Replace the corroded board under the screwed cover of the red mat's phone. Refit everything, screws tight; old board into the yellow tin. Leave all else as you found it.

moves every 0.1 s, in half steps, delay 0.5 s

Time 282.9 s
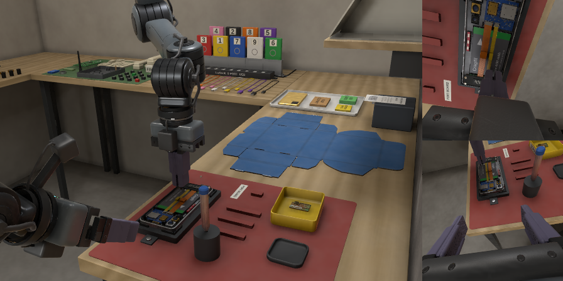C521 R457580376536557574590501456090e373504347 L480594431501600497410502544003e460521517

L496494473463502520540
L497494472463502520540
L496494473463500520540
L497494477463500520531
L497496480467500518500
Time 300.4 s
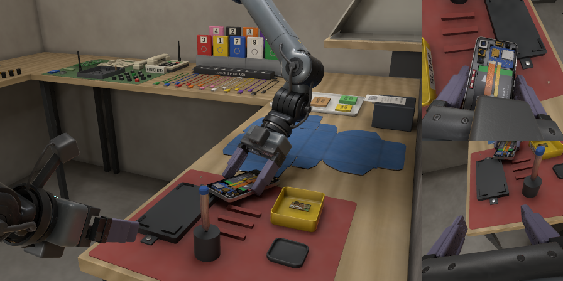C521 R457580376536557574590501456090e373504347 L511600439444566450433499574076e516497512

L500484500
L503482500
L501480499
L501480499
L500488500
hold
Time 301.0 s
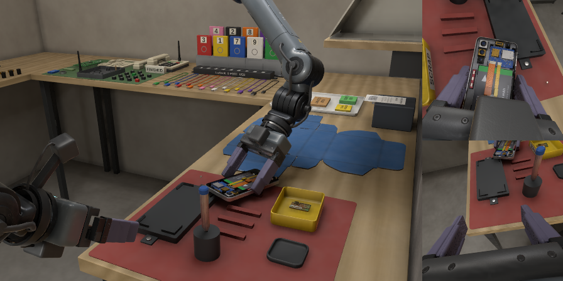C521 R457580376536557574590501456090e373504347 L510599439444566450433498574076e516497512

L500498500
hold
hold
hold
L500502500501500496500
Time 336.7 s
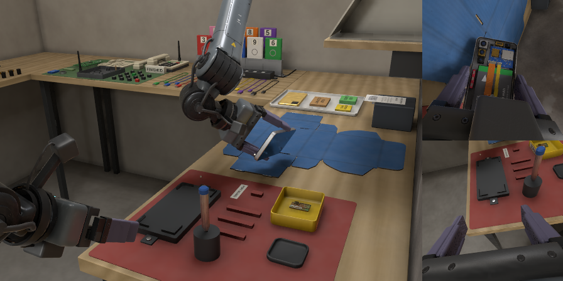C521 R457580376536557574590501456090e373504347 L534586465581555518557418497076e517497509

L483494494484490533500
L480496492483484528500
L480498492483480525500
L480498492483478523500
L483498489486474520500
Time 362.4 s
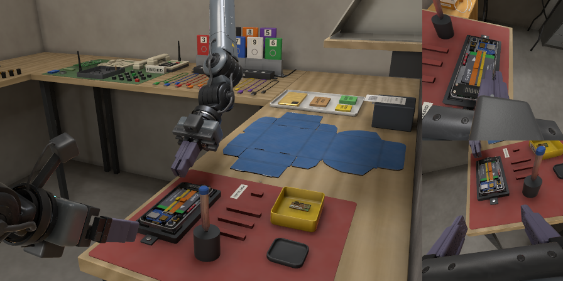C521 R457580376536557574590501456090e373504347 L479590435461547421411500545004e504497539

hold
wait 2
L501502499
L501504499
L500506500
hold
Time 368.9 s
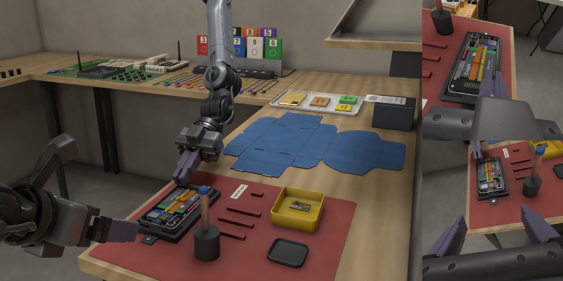C521 R457580376536557574590501456090e373504347 L479595435460544419410500544004e502501536

L503500500
L501500501
hold
L499502501
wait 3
L500500500500500500510
L500500500500500500506
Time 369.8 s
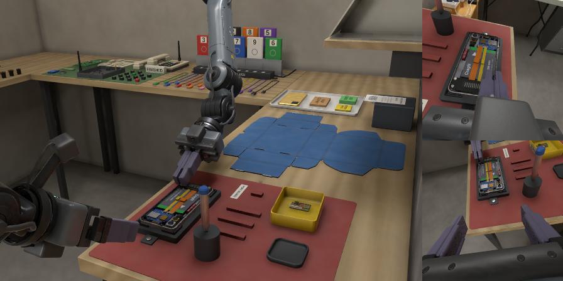C521 R457580376536557574590501456090e373504347 L479595435460544419410500544004e502500536

hold
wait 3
L501496501
L503492506
L504484510e510486510
L504476510
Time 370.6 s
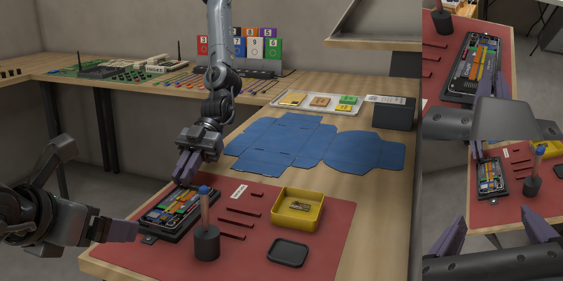C521 R457580376536557574590501456090e373504347 L479595435460544419410500544010e502501536

L506472508
L504472510
L503478506
L501490501
hold
hold
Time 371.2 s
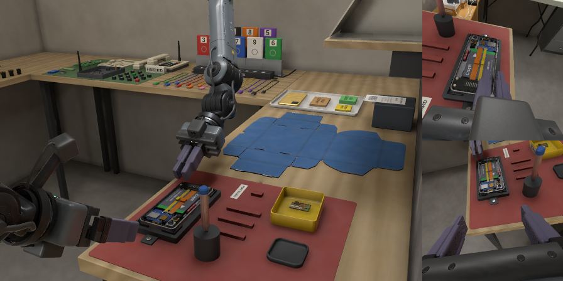C521 R457580376536557574590501456090e373504347 L480592437460544419410500544010e504498539

hold
hold
hold
hold
L508492503504504496503
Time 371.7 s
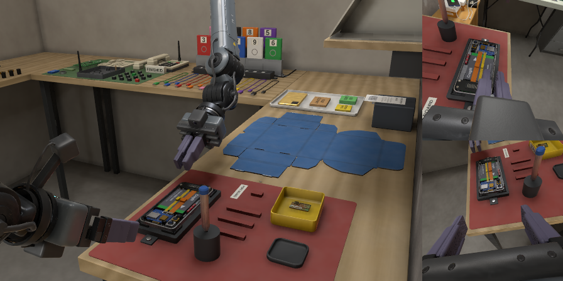C521 R457580376536557574590501456090e373504347 L480587438460544419410500544010e505495542

L521486507510510487503
L547496513523520472503
L569514518537530458503
L586522521544538451497
L592522524547540448500
L593520525545540446497e557468429
L590520525547540448497
L585520523544536451500
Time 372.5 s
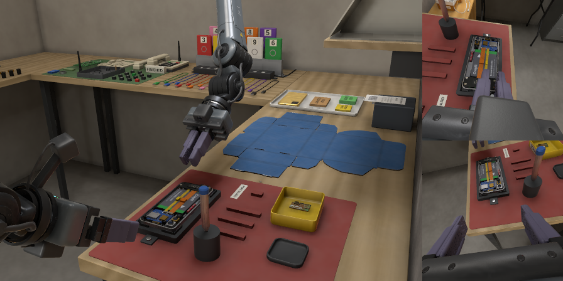C521 R457580376536557574590501456090e373504347 L485586440460555427415506552013e510490542

L568522517535530459500
L541530513521518476500
L518534504
L506524503503502497500
hold
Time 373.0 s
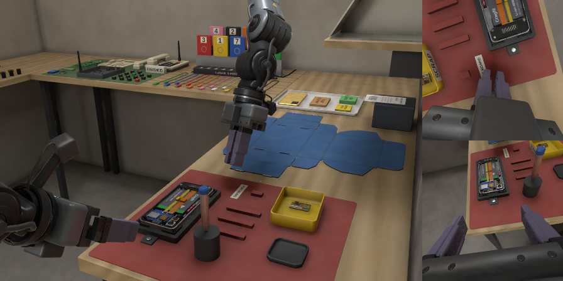C521 R457580376536557574590501455090e373504347 L510592447479594472445512583010e525481526

L500500500500500500500
hold
hold
hold
hold
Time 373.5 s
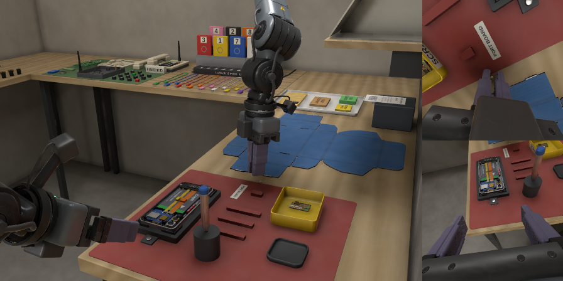C521 R457580376536557574590501456090e373504347 L520599449495599491460507591010e527482514

L497512500500502500500
L496522499500504500500
L497522497
L500516497
L501514501
L499510501
hold
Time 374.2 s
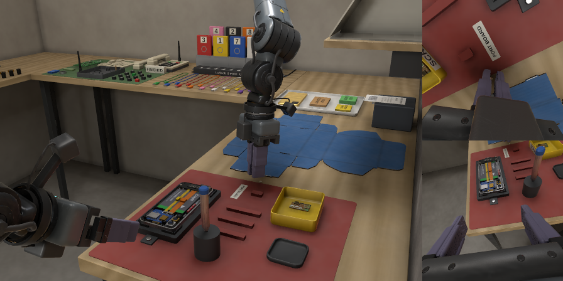C521 R457580376536557574590501456090e373504347 L520600449495599491461507592010e527483514

hold
L500502500
L501504499
hold
hold
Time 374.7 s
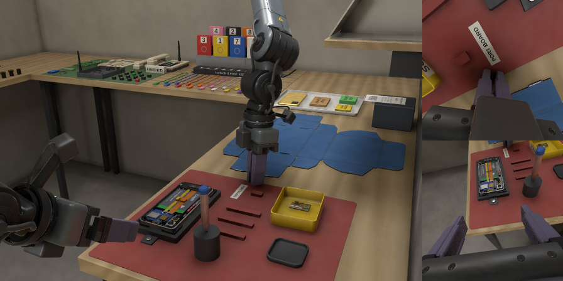C521 R457580376536557574590501456090e373504347 L520604449495599491462507592010e526485512

L501504499500500500497
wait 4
L499504501500500500497
L499504501
hold
L499504501500500500506
hold
hold
hold
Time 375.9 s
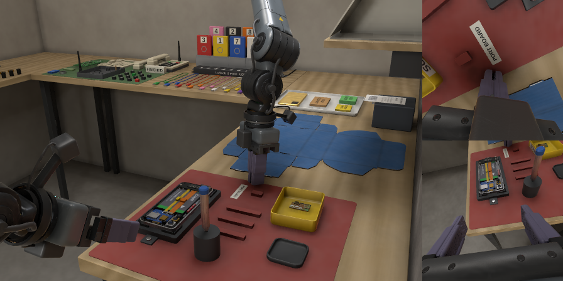C521 R457580376536557574590501456090e373504347 L520604449496599491462507592004e526485512

hold
hold
hold
L499494501
L499482501
L501476499
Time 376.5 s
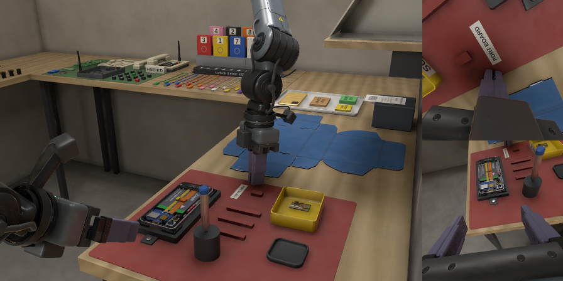C521 R457580376536557574590501456090e373504347 L520604449496599490462507592004e526485512

L500480500
L500488500
hold
hold
hold
hold
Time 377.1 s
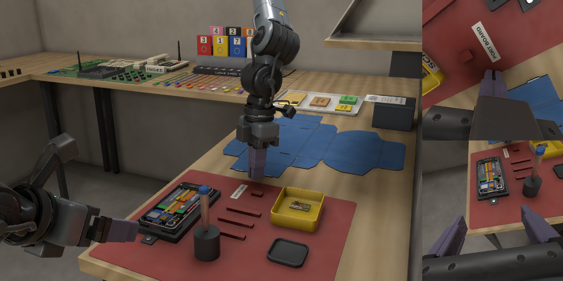C521 R457580376536557574590501456090e373504347 L520600449496599491461507592004e527484513

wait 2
L497484500
L490468499497498503500e510482513
L470470493486488517500
L445480487475478531500
L426486483466470542500
L417488479460464548500
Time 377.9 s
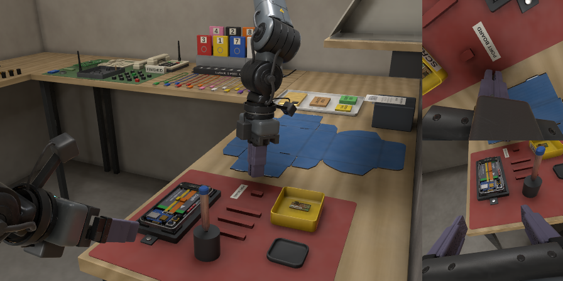C521 R457580376536557574590501456090e373504347 L520599449496599491462507592004e527483514

L412486477458462551500
L414484476458462551500
L417482476458462551500
L422484479459464547500
L441492486467470538500
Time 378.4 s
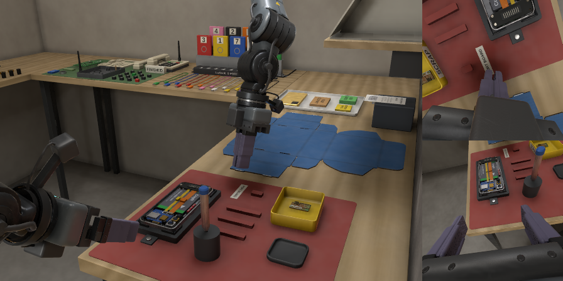C521 R457580376536557574590501456090e373504347 L509593446478594472446512583004e525482525

L459500490475478528500
L479516493484488516500
L490530499
L497526497
L499518501
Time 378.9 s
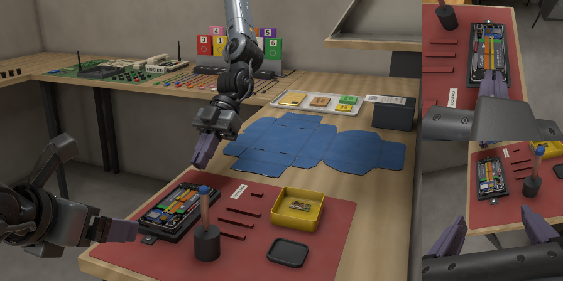C521 R457580376536557574590501456090e373504347 L486588440459558430416506554004e511491540

L499510501
hold
hold
hold
hold
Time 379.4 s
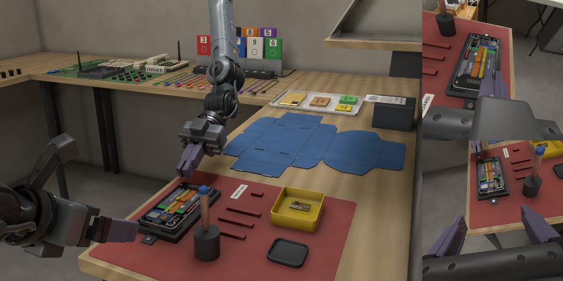C521 R457580376536557574590501456090e373504347 L480592438460543419411500545004e503498539

hold
hold
L501502499
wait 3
L501502501
L501504501
hold
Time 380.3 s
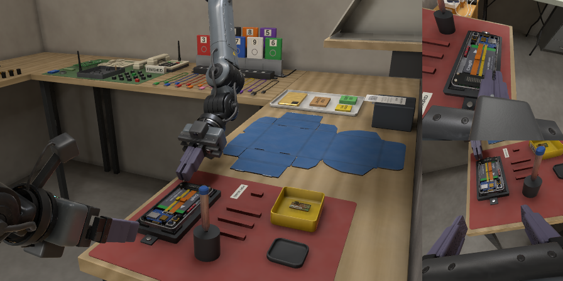C521 R457580376536557574590501456090e373504347 L480594438460544419411500545004e503499538

hold
hold
L500500500
hold
hold
hold
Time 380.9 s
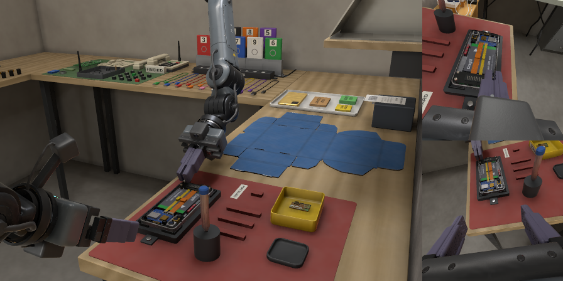C521 R457580376536557574590501456090e373504347 L481595439460544419411500545004e503499538

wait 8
L500502500
hold
hold
hold
hold
hold
hold
L501500501
hold
hold
hold
L497498500
hold
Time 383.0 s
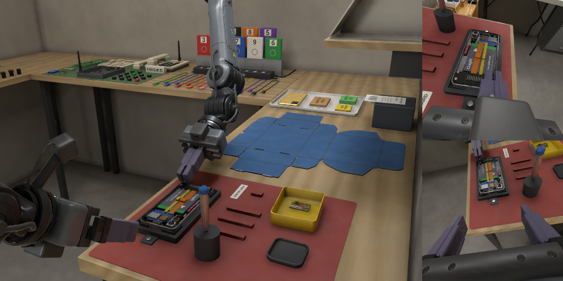C521 R457580376536557574590501456090e373504347 L481595439460544419411500545004e503499538

L500500500
hold
hold
hold
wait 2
L501500499
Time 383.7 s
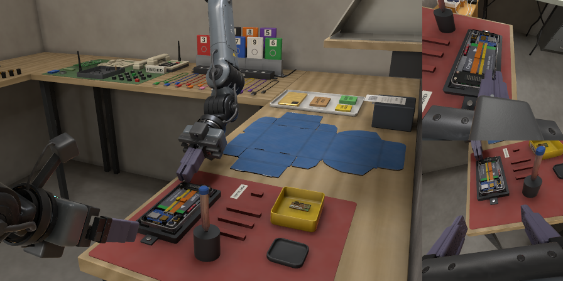C521 R457580376536557574590501456090e373504347 L480595439460544419411500545004e503499538

hold
hold
hold
L500500503
Le504496499
L499500501
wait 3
L499500499
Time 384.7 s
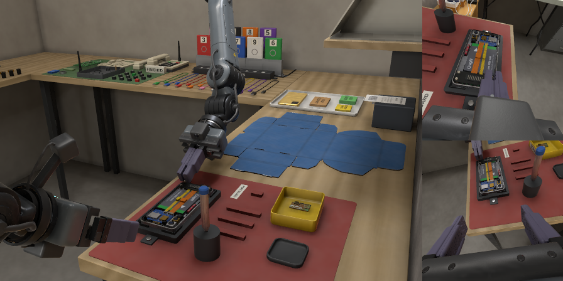C521 R457580376536557574590501456090e373504347 L481595439460544419411500545004e503499538

hold
hold
L501500499
hold
hold
hold
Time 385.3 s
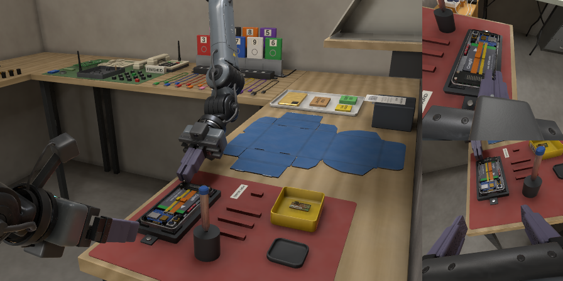C521 R457580376536557574590501456090e373504347 L480595439460544419411500545004e503499538

L501500501
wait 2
L500502500
hold
L500500500500498500506
L500500500501500501506
hold
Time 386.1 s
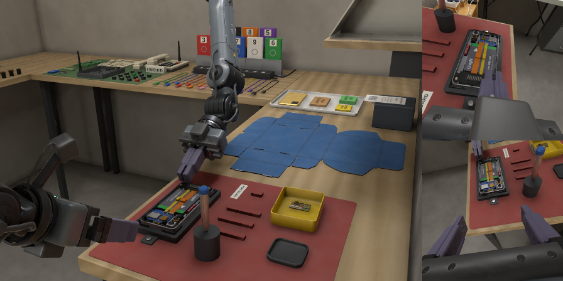C521 R457580376536557574590501456090e373504347 L481595439460544419411500545004e503499538

L500500500500500500500
L500500500
hold
hold
hold
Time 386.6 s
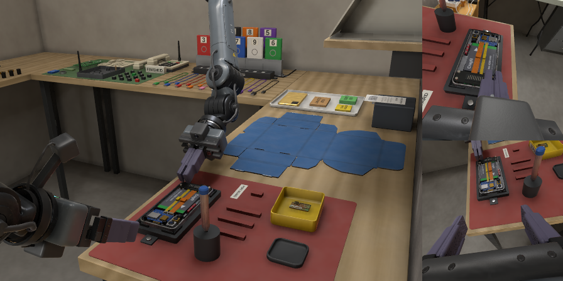C521 R457580376536557574590501456090e373504347 L481595439460544420410500544004e503499538

L500500500500500500510
L500500500500500500506
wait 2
L501496501
L503490506
L504484510
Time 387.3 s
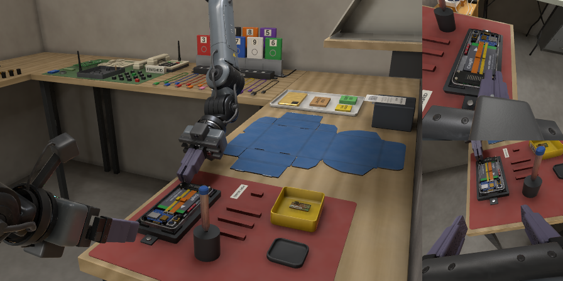C521 R457580376536557574590501456090e373504347 L481595439460544420410500544004e503499538

L506478511
L504472510
L506472508
L503478506
hold
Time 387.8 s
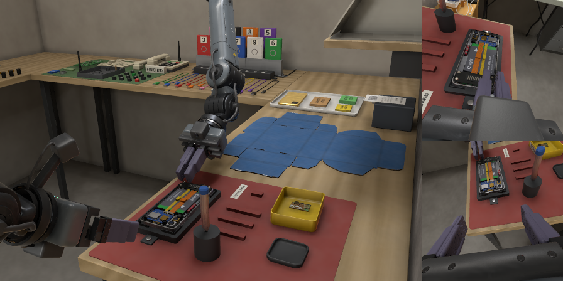C521 R457580376536557574590501456090e373504347 L481595439460544420410500544010e503498538

L500498500
L500500500
hold
hold
hold
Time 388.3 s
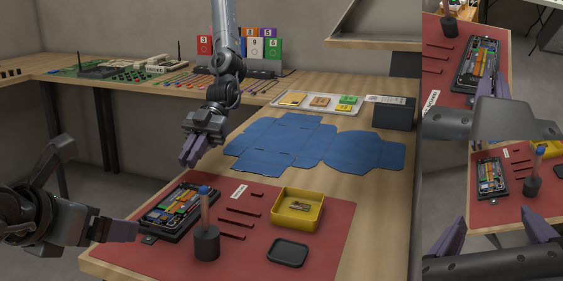C521 R457580376536557574590501456090e373504347 L482588441460544420410500544010e505494544

hold
L503480503
L507462510503500497500
L527462535524500487500
L547470564548500477500
L564480586562500469500
L569488598569500465500e530430524
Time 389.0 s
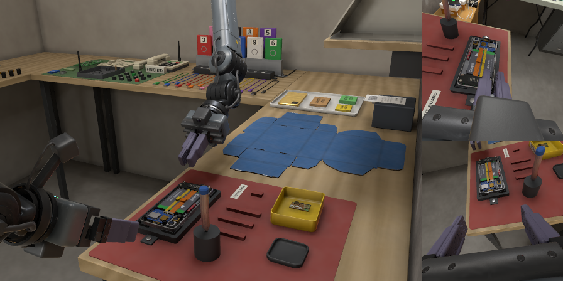C521 R457580376536557574590501456090e373504347 L482587442460544420410500544010e505494544

L569488598569502468500
L566488592564502470500
L552490569550500476500
L533492544531500483500
L516498521517500492500
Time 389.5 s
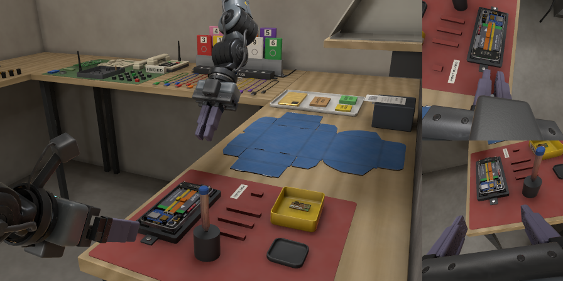C521 R457580376536557574590501456090e373504347 L493578457472577443410500544010e510478554

L504502507
hold
hold
hold
R501502499499500499500
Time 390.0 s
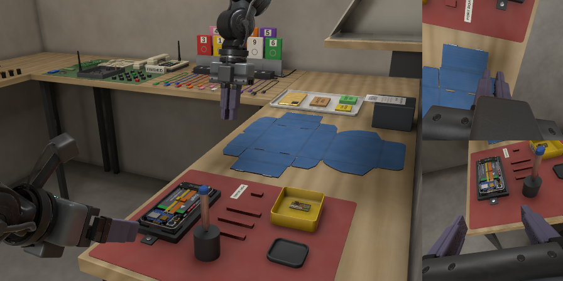C521 R457580376536557574590501456090e373504347 L507575476492598482410501544010e516470554

R510504496494498494500
R518506493490496490500
R527510487484496487500e507508507
R535514482477494483500e508510511
R544514476472492477500e511510511
R554514469466492475500e513512513
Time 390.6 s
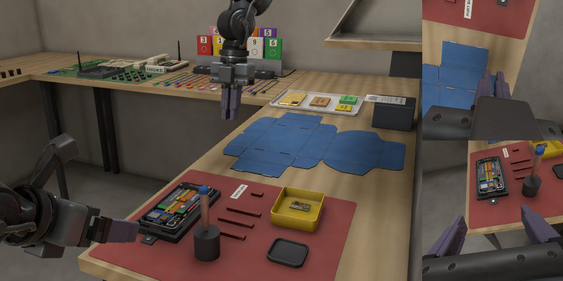C521 R457581376537558573590499456090e373504347 L507576477492599485410500544010e516470553

R561514462460490475500e516514513
R565514458458490475500e518516516
R569510451452488475500e520518517
R569506445448486476500e521518518
R571502438445486479500e524518521
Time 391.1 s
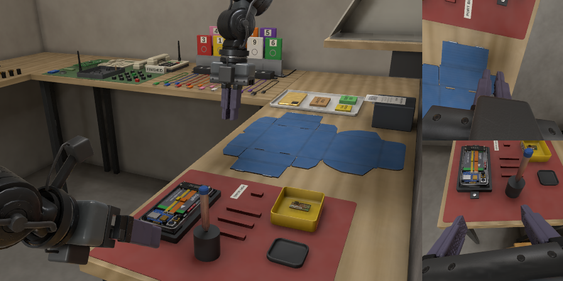C521 R466583372542564565590479462090e375506349 L507576477492599485410500544010e516470553

R568498432443486483500e528516523
R565494429442486490500e530516524
R558490428442486496500e533518524
R550484428443486500500e531518525
R540482432446486508500e533516527
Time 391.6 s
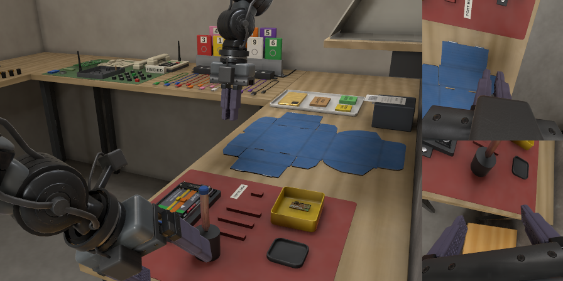C521 R486587357554576537583444493090e381511353 L507576477492599485410500544010e516470553

R531478435449486514500e535514527
R521476442456486518500e537514528
R511478452462486524500e538512527
R503480460469484528500e538510527
R496478470476484530500e538508524
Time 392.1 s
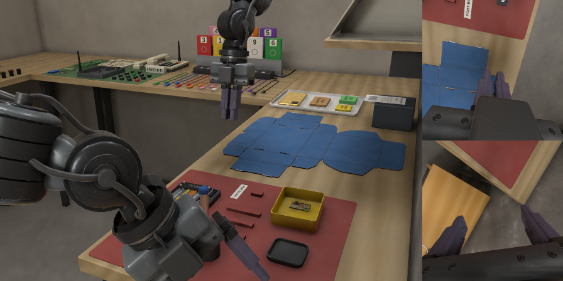C521 R502584337556583501577448536090e390515359 L507576477492599485410500544010e516470553

R490480482483484531500e537506523
R487482493491482531500e537504523
R487482504497480531500e537504523
R486484511501480530500e534502520
R486484520507480527500e531500517
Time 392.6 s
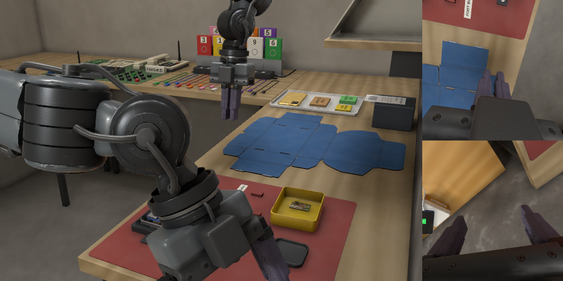C521 R506578323539589477577482561090e400519367 L507576477492599485410500544010e516470553

R486484525511480523500e528500517
R487486527513482518500e527500516
R490488530514482517500
R493488527514484514500
R496488527513486510500
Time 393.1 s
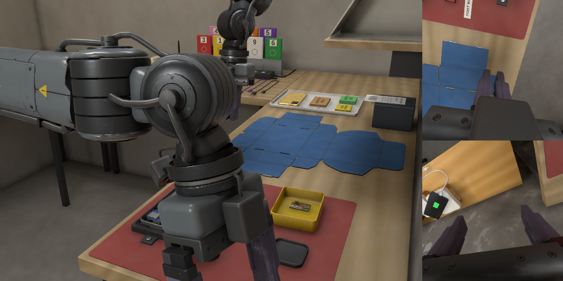C521 R502573324516596478566506575090e410520374 L507576477492599485410500544010e516470553

R496490524513488507500e513498510
R496492518511490506500e508498503
R497494514507492504500
R500496508
hold
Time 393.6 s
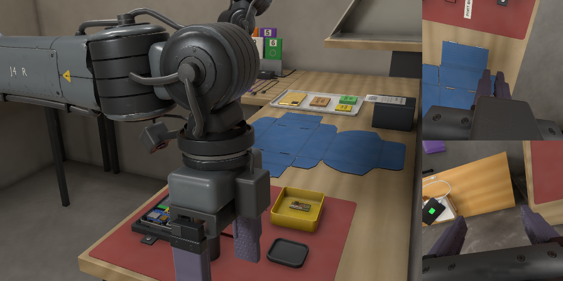C521 R500570331504600491552505585090e418520378 L507576477492599485410500544010e516470553

hold
hold
B499502500
B494510500
B487522500
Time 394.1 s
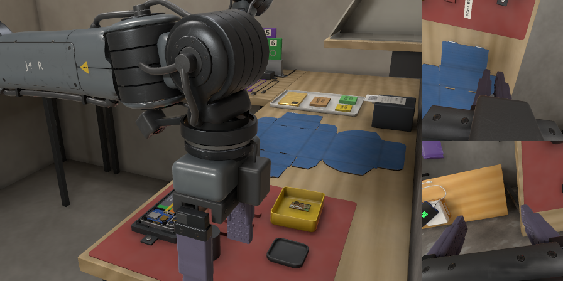C521 R499568336500600500545500589090e420520380 L507576477492599485410500544010e516470553

B479533500
B474542499
B471548499
B469550499
B469549500
B472546500
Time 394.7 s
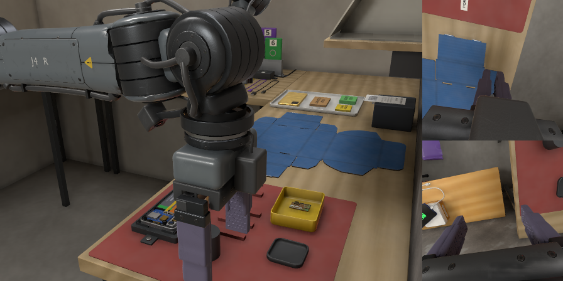C521 R498567342500600500545500589090e420520385 L507576484492598485410500544010e516470558

B476540500
B481531499
B488520499
B495508500
hold
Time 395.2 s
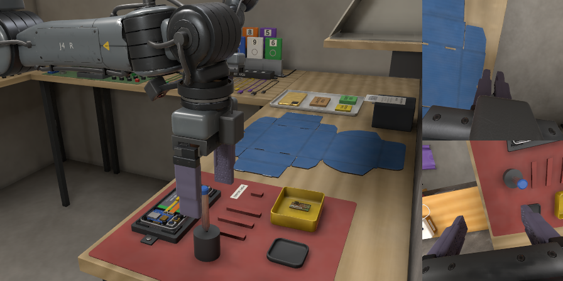C521 R495568371500600500545500589090e417520415 L504576512492599485410500544010e513470588

hold
hold
hold
hold
hold
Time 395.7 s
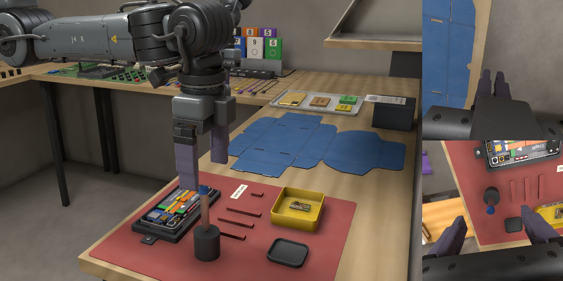C521 R494568389500600500545500589090e415520433 L503576530492599485410500544010e512470606

R499520501500500500460
R497544503500498497460
R496566504500498497460
R497580500500500500500
R499576499500500500460
R500562500500500500467
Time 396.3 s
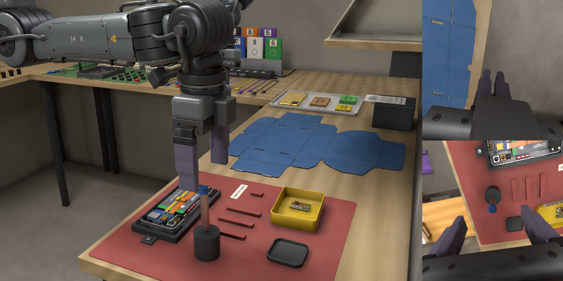C521 R494568388500600500545500589090e415520432 L503576529492599485410500544010e512470605

R500546500
R500532500
R500516500
hold
hold
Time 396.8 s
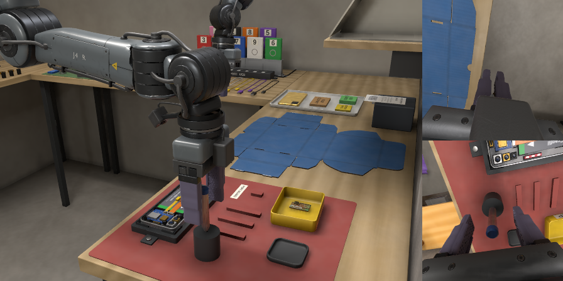C521 R493585388501600500544500590058e416520434 L503576529492599485410500544010e512470605

hold
hold
hold
hold
R500500500500500500474
hold
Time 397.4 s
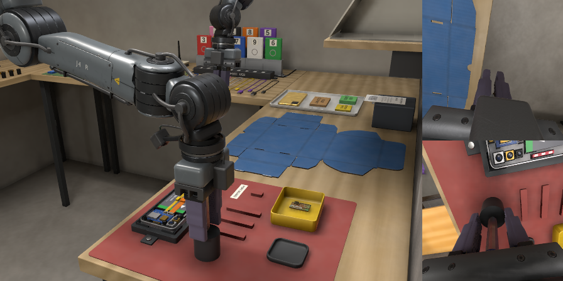C521 R493593388501600500544500590040e417519434 L503576529492599485410500544010e512470605

hold
hold
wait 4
R500486500
R500470500
R500454500
